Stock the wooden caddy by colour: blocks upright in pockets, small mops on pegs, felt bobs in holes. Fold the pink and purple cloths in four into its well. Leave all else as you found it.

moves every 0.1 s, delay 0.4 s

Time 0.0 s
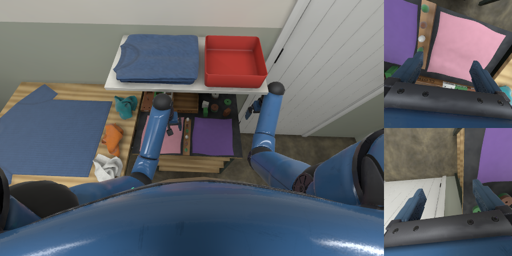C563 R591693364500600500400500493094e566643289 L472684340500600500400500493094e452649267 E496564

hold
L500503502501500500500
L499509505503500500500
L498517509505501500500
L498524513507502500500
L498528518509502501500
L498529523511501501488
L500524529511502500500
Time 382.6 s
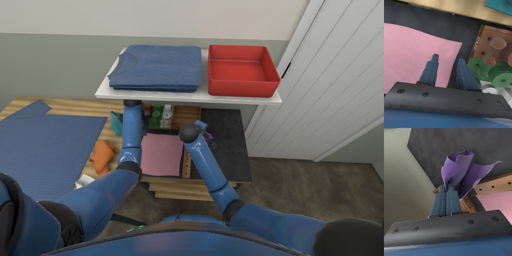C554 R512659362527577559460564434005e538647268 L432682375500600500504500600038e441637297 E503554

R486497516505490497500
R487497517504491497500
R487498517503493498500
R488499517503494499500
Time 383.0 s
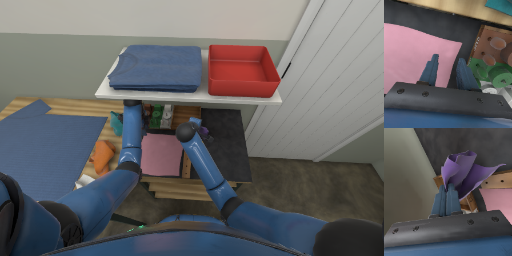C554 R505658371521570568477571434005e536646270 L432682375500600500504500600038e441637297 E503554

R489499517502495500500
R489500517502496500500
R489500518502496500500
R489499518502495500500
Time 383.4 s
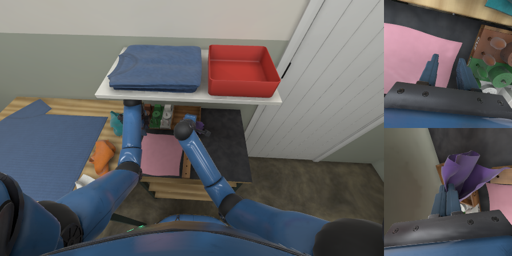C554 R499657378514566574488576436005e534645273 L432682375500600500504500600038e441637297 E503554

R489499518502495500500
R490500517502496500500
R491499518502496500500
R492499518502495499500
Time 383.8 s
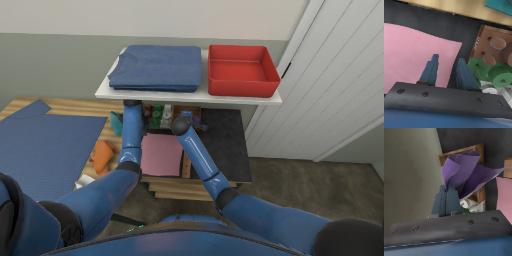C554 R495657385510564576491577437005e532643277 L432682375500600500504500600038e441637297 E503554

R494500519
R496501519501499500500
R498500520
R499500520
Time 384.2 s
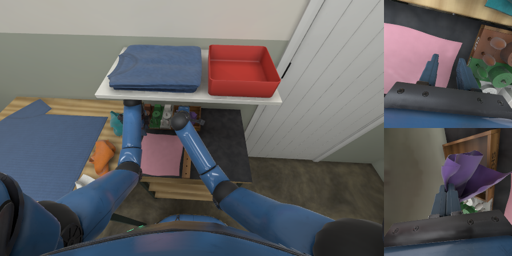C554 R490657393505561579495579439005e530640282 L432682375500600500504500600038e441637297 E503554

R500500520501500500500
R501499520
R501499519501500500500
R501500517
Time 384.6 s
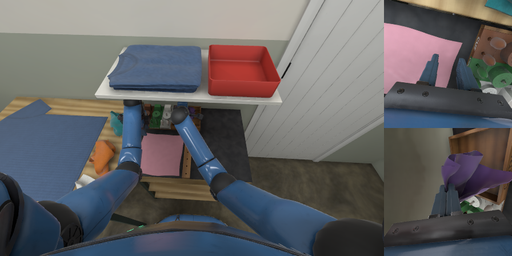C554 R488658403504560580498580440005e527634289 L432682375500600500504500600038e441637297 E503554

R501501514501499500500
R501500511
R501500508
R500499506
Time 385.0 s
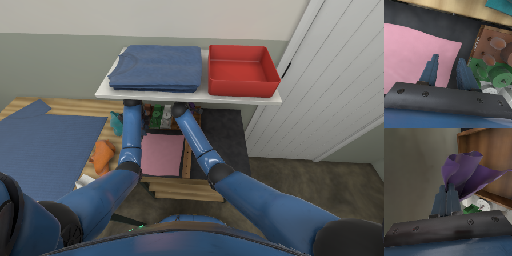C554 R488658412504559581498581441005e525629296 L432682375500600500504500600038e441637297 E503554

R500499503
hold
hold
hold
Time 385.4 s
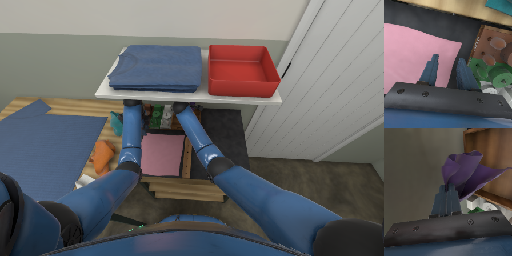C554 R489658416503559581498581442005e525627298 L432682375500600500504500600038e441637297 E503554

hold
hold
hold
hold
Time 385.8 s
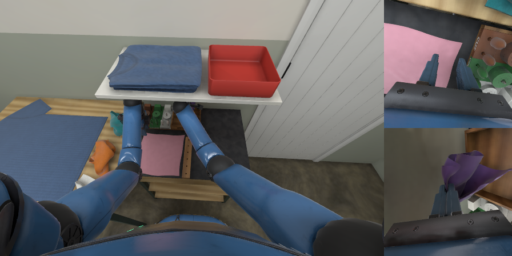C554 R489658417503559581498581441005e525626299 L432682375500600500504500600038e441637297 E503554

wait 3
R502501498
R504502496
R506502494
R508503492499500500500
R509504492
R509504492499500500500
R509504492
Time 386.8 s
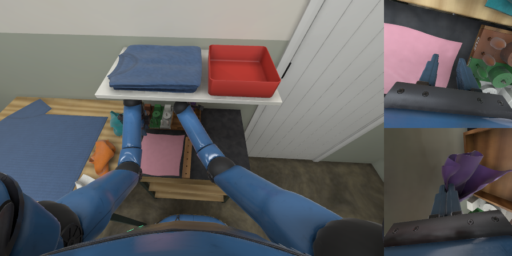C554 R490659416503559581498581441005e526627298 L432682375500600500504500600038e441637297 E503554

R508505493499501500500
R506508495498501500500
R505509497498500500500
R503509498
